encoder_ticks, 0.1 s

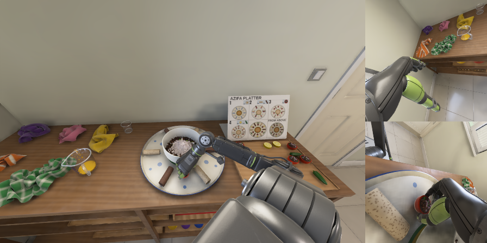R joints -8 54 -1 116 87 -75 -85, 337 -276 33, 28 4 -96, -14 99 0, 29, tips 15 15 124, 15 74 125, 7 44 68, -10 41 61, -22 40 56. L joints 49 113 -5 108 113 -90 15, 291 440 468, 0 0 -100, -100 0 0, 96, tips 15 12 123, 21 -106 124, 4 -106 125, -13 -107 122, -28 -104 102. Torso joints 462. Base. Head -40 37. Camera 86 -55 615, 61 -51 -60, -64 -77 0
1957,2660,2040,3365,3040,1195,1084,29,15,15,124,15,74,125,7,44,68,-10,41,61,-22,40,56,2607,3328,1991,3282,3338,1021,2220,96,15,12,123,21,-106,124,4,-106,125,-13,-107,122,-28,-104,102,462,0,0,2048,1593,2471

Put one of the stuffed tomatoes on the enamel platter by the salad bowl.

1954,2662,2043,3368,3040,1195,1084,15,14,19,124,15,69,125,7,44,68,-10,41,61,-21,40,55,2607,3328,1991,3282,3338,1021,2220,96,15,12,123,21,-106,124,4,-106,125,-13,-107,122,-28,-104,102,462,0,0,2048,1594,2471
